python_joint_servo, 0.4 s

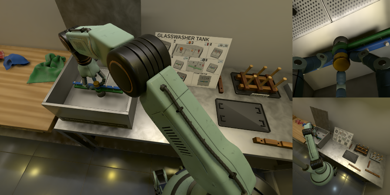R joints -37 49 58 -5 67 -162, 509 392 175, 0 0 -100, -93 -36 0, 36, tips 0 -26 147, 22 13 147, -23 13 147. Torso joints 280. Base. Head -8 58. Camera 41 200 736, 52 -7 -85, -14 -99 0
arm.servo_j([-0.648, 0.860, 1.007, -0.087, 1.171, -2.836])
arm.gripper.move(0.036)
arm.move_thumb(0.000, -0.026, 0.147)
arm.move_index(0.022, 0.013, 0.147)
arm.move_middle(-0.023, 0.013, 0.147)
torso.move(0.280)
base.move(0.000, 0.000, 0.000)
head.move(-0.140, 1.012)

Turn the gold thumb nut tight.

arm.servo_j([-0.648, 0.859, 1.008, -0.087, 1.170, -2.617])
arm.gripper.move(0.012)
arm.move_thumb(0.000, -0.009, 0.141)
arm.move_index(0.001, 0.001, 0.137)
arm.move_middle(-0.003, 0.002, 0.138)
